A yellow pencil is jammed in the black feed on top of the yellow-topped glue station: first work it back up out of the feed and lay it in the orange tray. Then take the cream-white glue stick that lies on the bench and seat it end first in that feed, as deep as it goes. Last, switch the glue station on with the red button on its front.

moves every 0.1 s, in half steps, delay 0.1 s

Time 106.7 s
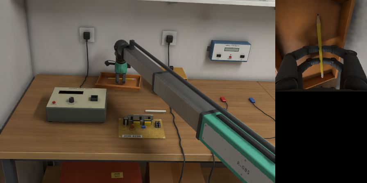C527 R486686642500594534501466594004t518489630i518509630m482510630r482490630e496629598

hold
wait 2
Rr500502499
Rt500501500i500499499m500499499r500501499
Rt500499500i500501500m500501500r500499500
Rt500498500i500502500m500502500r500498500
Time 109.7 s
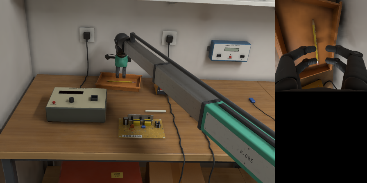C527 R487675639498592539501461592021t518481630i518518630m482519630r482481630e501618590

R547478417522494512500
R553482408516496511500
R555486407512496509500
R552492409509496506500
R552494409505498504500
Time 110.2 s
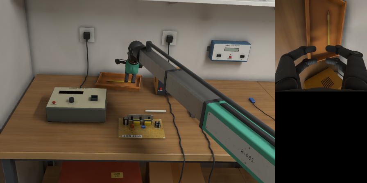C527 R501670615487584552501448585021t518481630i518518630m482519630r482481630e520618558

R552500409499498503500
R551504407497498502500
R551508407493498500500
R549514408486498497500
R547522412480500494500
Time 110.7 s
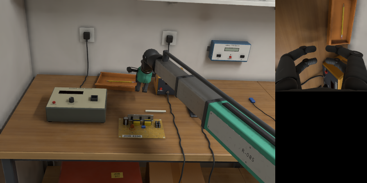C527 R515670590485586550501450587021t518481630i518518630m482519630r482481630e534618534

R546528415471500492500
R542532420460498489500
R536532426453498485500
R524524445456500485500
R516512464464500487500
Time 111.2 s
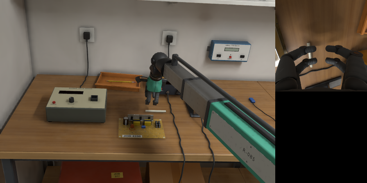C527 R526678567494598519496481598021t518481630i518519630m482519630r482481630e539618532

R509506480473500491500
R505502490482500494500
R503500493489500497500
R501500497
hold
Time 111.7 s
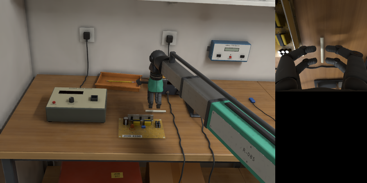C527 R529679562500600500496500600021t518481630i518519630m482519630r482481630e537618538

hold
hold
R499500506
R498500508
hold
hold
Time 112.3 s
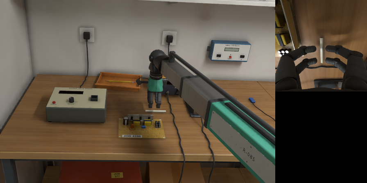C527 R528679563500600500496500600021t518481630i518519630m482519630r482481630e537618539

hold
R500504500
R500518500e498518501
R500534500e498534501
R498546501e498542501
R500544500e498544501
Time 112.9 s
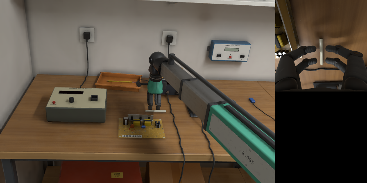C527 R528685563500600500496500600021t518481630i518519630m482519630r482481630e537624539

R500534500e498534501
R500516500e498516501
hold
Rt500500501i500500501m500500501r500500501
hold
